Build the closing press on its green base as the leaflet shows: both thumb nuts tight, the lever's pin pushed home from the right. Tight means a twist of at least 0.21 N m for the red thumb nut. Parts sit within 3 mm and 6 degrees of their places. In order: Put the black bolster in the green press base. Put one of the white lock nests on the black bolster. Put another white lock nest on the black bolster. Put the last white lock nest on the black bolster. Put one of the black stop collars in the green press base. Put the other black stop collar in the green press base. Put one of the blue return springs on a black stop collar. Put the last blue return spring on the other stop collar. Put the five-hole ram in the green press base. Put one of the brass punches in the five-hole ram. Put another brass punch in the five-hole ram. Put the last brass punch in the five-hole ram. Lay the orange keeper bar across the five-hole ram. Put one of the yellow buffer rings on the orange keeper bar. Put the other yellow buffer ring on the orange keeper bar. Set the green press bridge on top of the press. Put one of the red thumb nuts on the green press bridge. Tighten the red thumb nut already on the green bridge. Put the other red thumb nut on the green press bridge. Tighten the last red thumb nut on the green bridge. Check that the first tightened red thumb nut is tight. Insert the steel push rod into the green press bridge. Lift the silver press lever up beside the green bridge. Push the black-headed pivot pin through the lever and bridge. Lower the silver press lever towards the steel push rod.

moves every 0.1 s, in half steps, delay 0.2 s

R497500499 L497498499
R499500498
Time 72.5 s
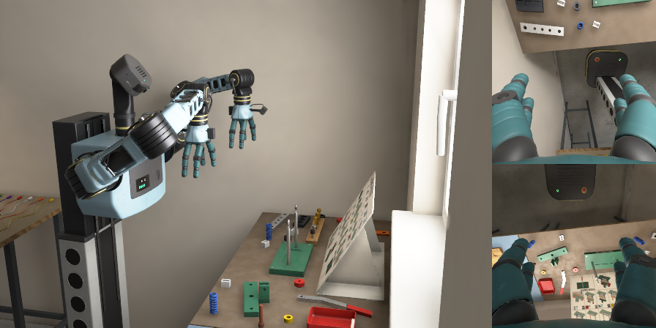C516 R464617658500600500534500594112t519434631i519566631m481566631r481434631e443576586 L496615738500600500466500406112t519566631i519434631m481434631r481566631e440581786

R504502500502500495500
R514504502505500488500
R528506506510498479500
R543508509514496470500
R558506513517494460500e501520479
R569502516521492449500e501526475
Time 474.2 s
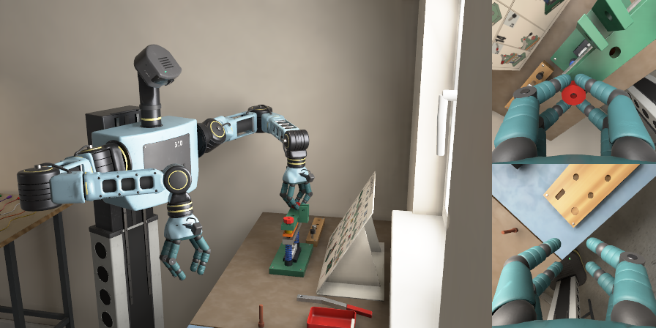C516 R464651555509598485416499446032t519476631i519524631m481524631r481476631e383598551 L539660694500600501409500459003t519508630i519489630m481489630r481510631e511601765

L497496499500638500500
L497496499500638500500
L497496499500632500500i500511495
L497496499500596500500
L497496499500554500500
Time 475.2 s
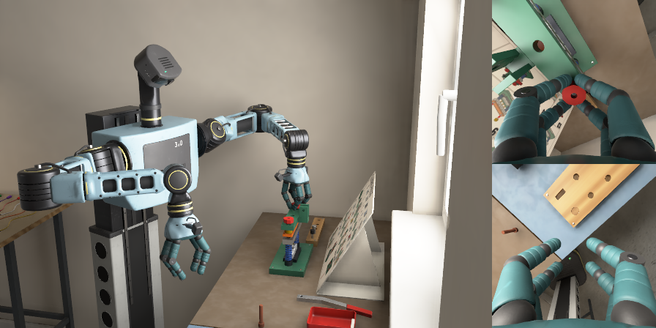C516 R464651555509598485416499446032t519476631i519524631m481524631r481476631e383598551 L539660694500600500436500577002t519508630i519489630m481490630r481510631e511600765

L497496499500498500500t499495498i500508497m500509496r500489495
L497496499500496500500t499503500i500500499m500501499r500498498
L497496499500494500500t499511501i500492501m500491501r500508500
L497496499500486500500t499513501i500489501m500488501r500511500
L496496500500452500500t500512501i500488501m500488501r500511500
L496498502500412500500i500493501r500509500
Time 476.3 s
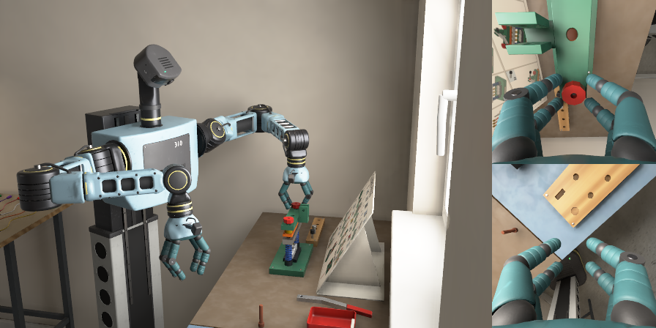C516 R464651554509598485416499446032t519476631i519524631m481524631r481476631e383598551 L539660694500600500402500518029t518523631i519478631m481477631r481523631e511600765

L498498501499350498500
L498500501500350500500
L498500501500350500500
L498500501500350500500
L496498502502350499500
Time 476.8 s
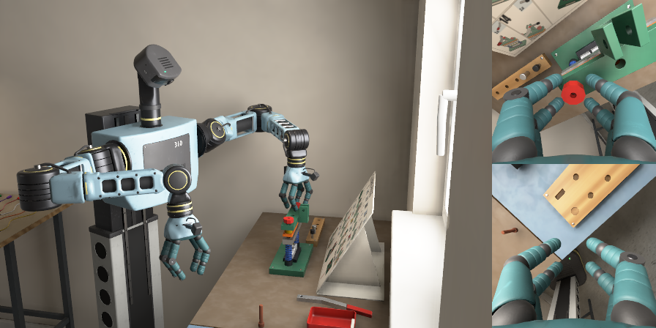C516 R464651554509598485416499446032t519476631i519524631m481524631r481476631e383598551 L539660694500600500436500423028t519522631i519478631m481478631r481522631e511600765

L496498502502350499500
L496498502500350500500
L498500501500350500500
L498500501500350500500
L498500501500350500500
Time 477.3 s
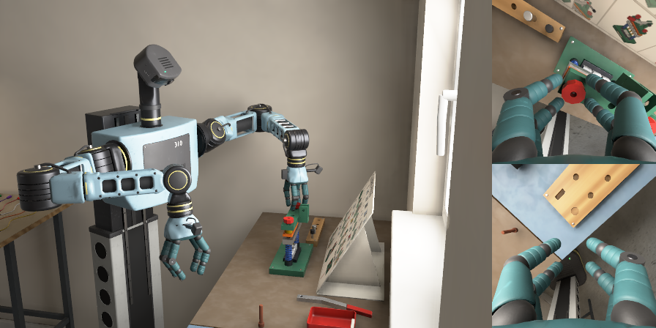C516 R464651554509598485416499446032t519476631i519524631m481524631r481476631e383598551 L539660694500600500535500406028t519522631i519478631m481478631r481522631e511600765

L498498501500350500500
L498498501500350500500e503508501
L498498501500348500500
L498498501500348500500
L498500501500350500500
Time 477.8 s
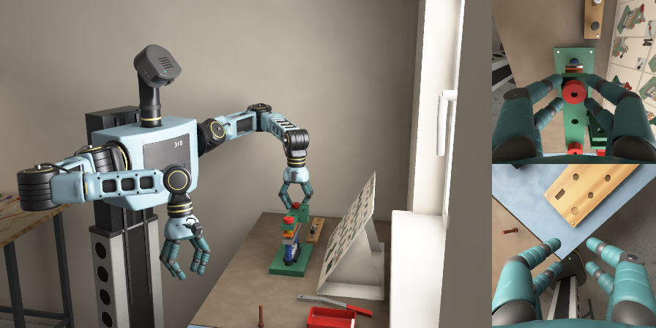C516 R464651554509598485416499446032t519476631i519524631m481524631r481476631e383598551 L539660694500600500599500484028t519522631i519478631m481478631r481522631e511599765

L498500501500350500500
L498498501500350500500
L498498501500350500500
L498498501500358500500
L498500501500396500500
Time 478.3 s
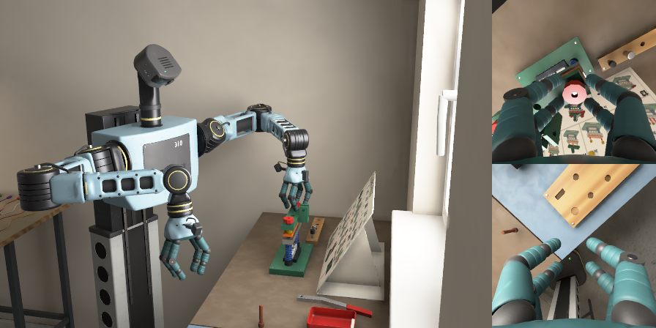C516 R464651554509598485416499446032t519476631i519524631m481524631r481476631e383598551 L539660694500600500554500584028t519522631i519478631m481478631r481522631e511600765

hold
L498500501500476500500
hold
hold
hold
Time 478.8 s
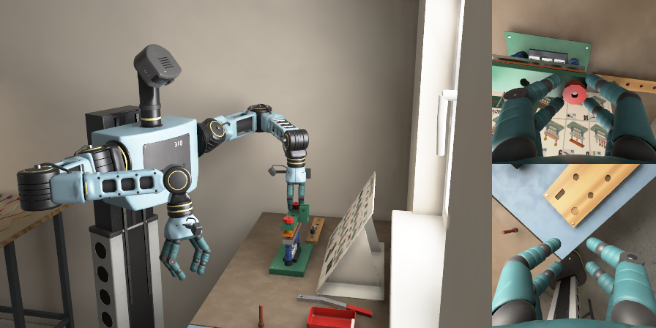C516 R464651554509598485416499446032t519476631i519524631m481524631r481476631e383598551 L539660694500600500512500599028t519522631i519478631m481478631r481522631e511600765

hold
L498498501500502500500t500495500i500505500m500505500r500495500
L498498501500504500500
L498498501500506500500t500495500m500506500r500495500
L496500502500512500500t500495500i500505500m500506500r500495500
L496500502500546500500t500495500i500504500m500505500r500495500
L496500502500586500500t500495500i500504500m500506500r500495500
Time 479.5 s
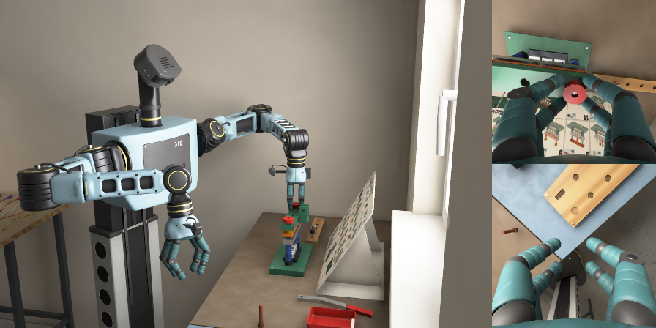C516 R464651554509598485416499446032t519476631i519524631m481524631r481476631e383598551 L539660694500600500513500599020t519518631i519482631m481482631r481518631e511600765

L498498501500618500500t500495500i500505500r500495500
L498498501500632500500m500501500r500498500
L498498501500636500500t500497499i500503499m500505498r500495498
L498498501500638500500t499493496i500511495m500512494r500487494
L497498499500638500500t499491495i500515493m500517492r500482492
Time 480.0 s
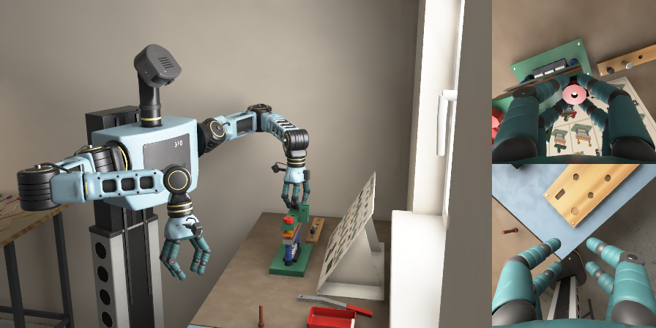C516 R464651554509598485416499446032t519476631i519524631m481524631r481476631e383598551 L539660694500600500564500577008t519511631i519487631m481488631r481514632e511600765

L498498501500640500500t499493496i500512494m500513494r500486494
L498496501500640500500t499493497i500513494m500513494r500486494
L498496501500640500500t499493497i500514494m500513494r500485493
L498496501499640498500m500512494
L500496500499636498500i500513494m500508495r500488494
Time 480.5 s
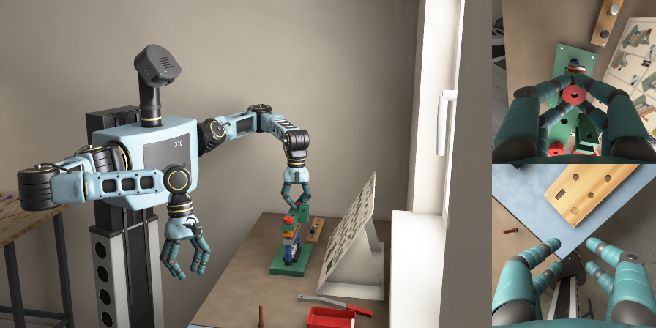C516 R464651554509598485416499446032t519476631i519524631m481524631r481476631e383598551 L539660694499600500600501491001t520506629i519489630m481494629r481511630e511600765

L498498501500486500500t497499500i500512496m500504498r500489496
hold
Lm500503499
hold
hold
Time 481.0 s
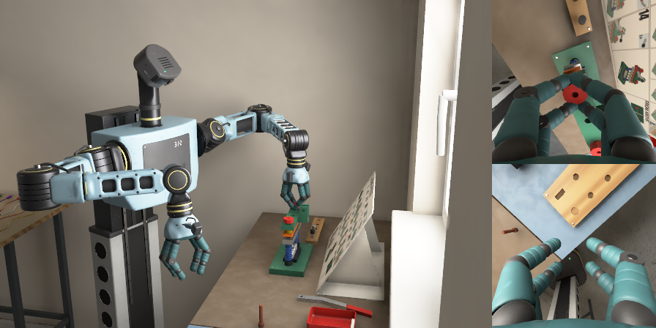C516 R464651554509598485416499446032t519476631i519524631m481524631r481476631e383598551 L539660694499600500589501454000t522503628i519490630m481498628r481509630e511600765

L500500500500514500500i500509496r500490496
L500500500500530500500t497492496i500517491m500513493r500482491
L500500500500544500500t497485492i500527483m500523485r500472483
L498500501500548500500t497484490i500531480m500525482r500469479
L498500501500550500500
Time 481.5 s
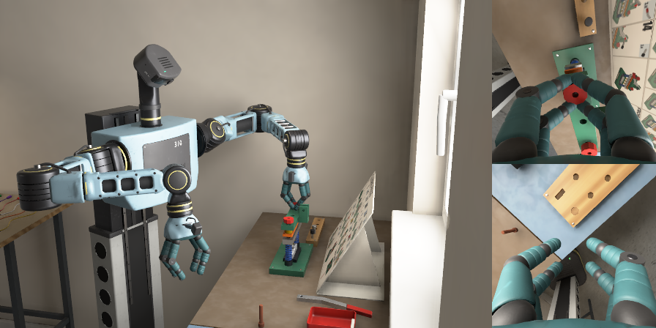C516 R464651554509598485416499446032t519476631i519524631m481524631r481476631e383598551 L539660694499600500588501453000t521503628i519490630m481498628r481509630e511600765

L498500501500548500500t497489493r500468479
L502500499499540498500i500532479m500524483
L504500498500532500500m500522484
L504500498500524500500t497492495r500468478
L500500500500498500500r500467478
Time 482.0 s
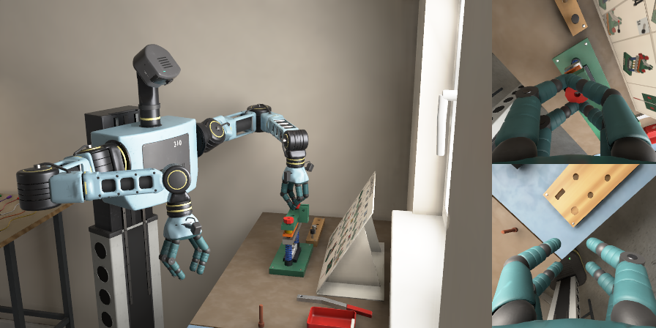C516 R463651555509598485416499446032t519476631i519524631m481524631r481476631e383598551 L538660695499600500570501428000t521495624i519490631m481502626r481509631e511600765

Li500534478
Lr500466477
hold
hold
L498500501
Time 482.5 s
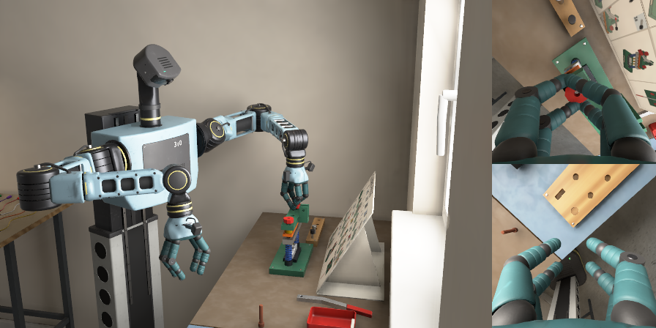C516 R464651554509598485416499446032t519476631i519524631m481524631r481476631e383598551 L538660695500600501567501426000t521495624i519488631m481502627r481510632e511599765

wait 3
L498500501500500500500
hold
Lm500521484r500466477
Lt497493495i500533478m500520484r500467477
hold
Lt498496495i500529481m500516486r500471480
Lt498510501i500512492m500499496r500488491
Lt499526505i500489500m500476503r500511499
Lt499531507i500478502m500465505r500523502
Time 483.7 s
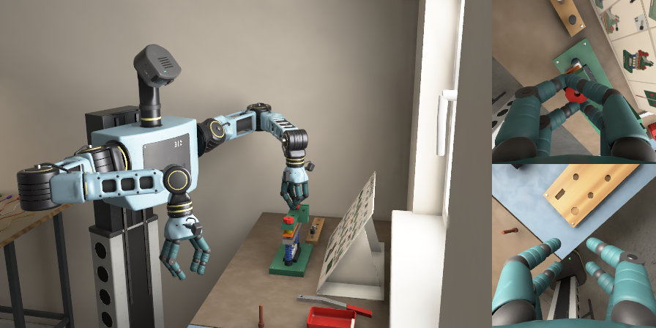C516 R464651554509598485416499446032t519476631i519524631m481524631r481476631e383598551 L538660695500600501568501426000t521496624i519489631m481502626r481511631e511599765

Lt498536508m500461506r500525502
Lt498540508i500486502m500476503r500521502
Lt498540506i500495500m500492501r500514500
Lt497532503m500501501r500503500
Lt499500500i500501499r500496499
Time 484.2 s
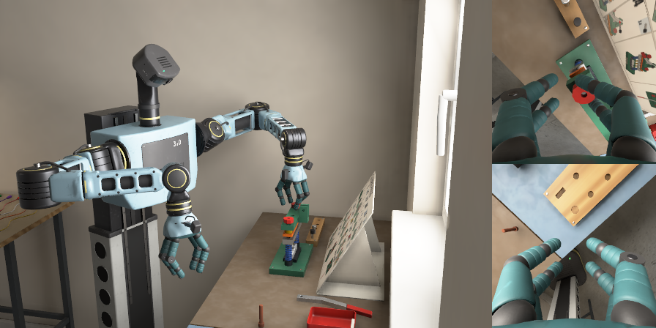C516 R463650556509598485416499445032t519476631i519524631m481524631r481476631e383598551 L538659697500600500568500427031t520518628i519470632m481468630r481531632e510598766

Lt500487500m500503500r500495499
Lt501484500r500493500
Lt501490500i500501500m500502500r500496500
L498500496
L492500488t500498500
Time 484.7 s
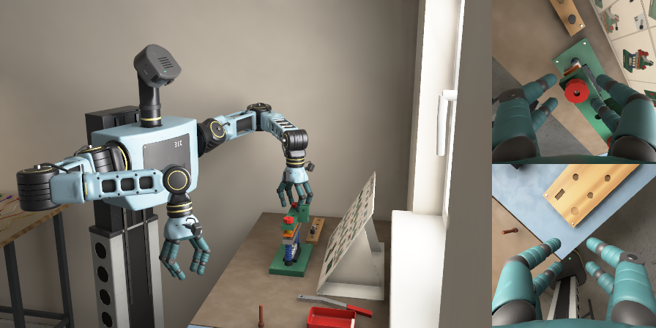C516 R463651555509598485416499446032t519476631i519524631m481524631r481476631e383598551 L538660695500600501567501426047t518533631i519470631m481469631r481531631e511599765

L486500482m500501500
L483500480t500499500i500501500m500501500r500499500
L485500481497500499500
Lm500501500
hold
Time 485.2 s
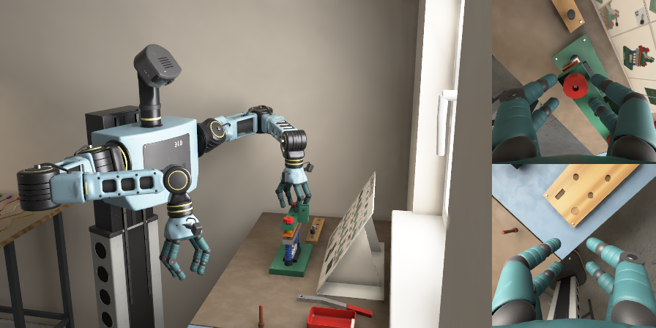C516 R464651554509598485416499446032t519476631i519524631m481524631r481476631e383598551 L537660692499600501567501426042t519529631i519471632m481471631r481528631e512602764

L497500499500500500500
hold
hold
L499500503t500495500i500506500m500505500r500495500
hold
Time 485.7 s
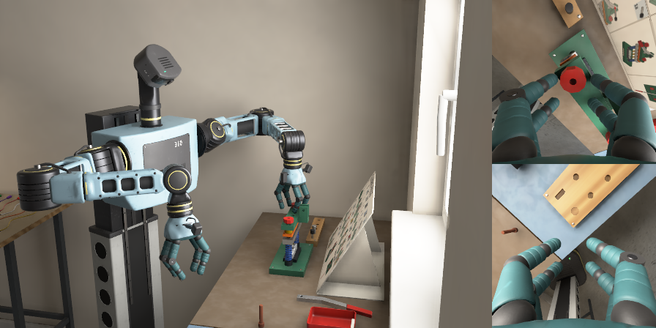C516 R464651554509598485416499446032t519476631i519524631m481524631r481476631e383598551 L536660691500600500567500426040t519528631i519472632m481472631r481528631e513603764

Li500506499m500505500r500495500
Lt500495500i500501499m500505500r500495500
L499500503t499500500m500505500r500495500
L499500503500502500500m500505500r500495500
L497500504500510500500m500505500r500495500
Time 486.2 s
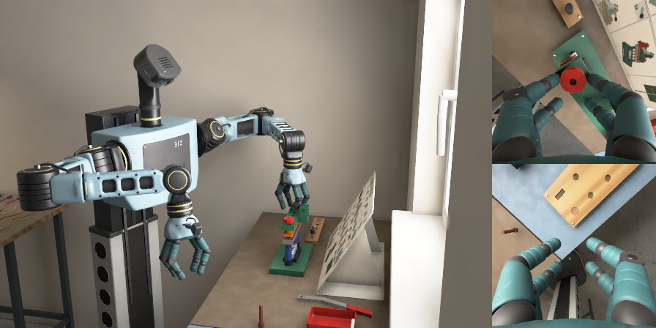C516 R464651554509598485416499446032t519476631i519524631m481524631r481476631e383598551 L536660691500600500568500426033t519524631i519475631m481477631r481522631e513603764

L496500505500520500500m500505500r500495500
L494500505500526500500i500500501m500505500r500495500
L494500505500530500500m500505500r500495500
L496500505500530500500m500505500r500495500
L497500506500532500500m500505500r500495500
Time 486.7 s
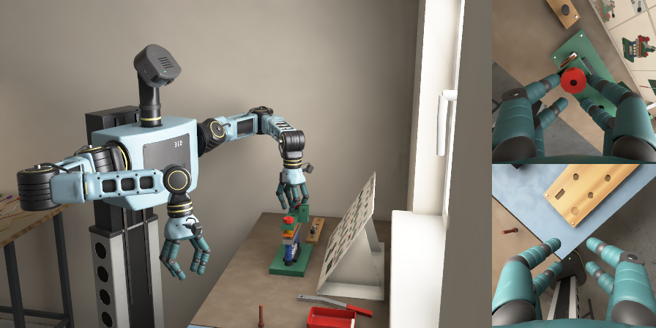C516 R464651554509598485416499446032t519476631i519524631m481524631r481476631e383598551 L536660691500600500560500420033t518525631i519475631m481484631r481515631e512602764

L497500506500532500500i500500499m500505500r500495500
L497500506500532500500m500505500r500495500
L497500506500530500500m500505500r500495500
L497500506500530500500m500505500r500495500
L497500506500530500500t501495499i500507499m500506498r500494498
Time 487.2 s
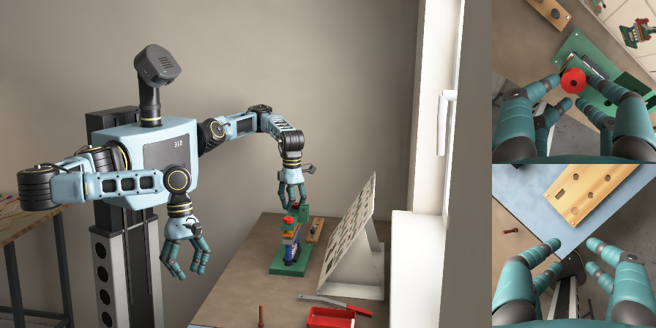C516 R464651554509598485416499446032t519476631i519524631m481524631r481476631e383598551 L535660692500600500538500408033t518524631i519475631m481492631r481508631e511600765

L497500506500530500500t501485496i500523493m500520489r500480489
L497500506500530500500t500476490i500535483m500531477r500469477
L497498506500532500500t500475489i500537480m500534474r500466474
L497498506500532500500t500475488i500537479m500534474r500466474
L497498506500532500500t500476489i500537480
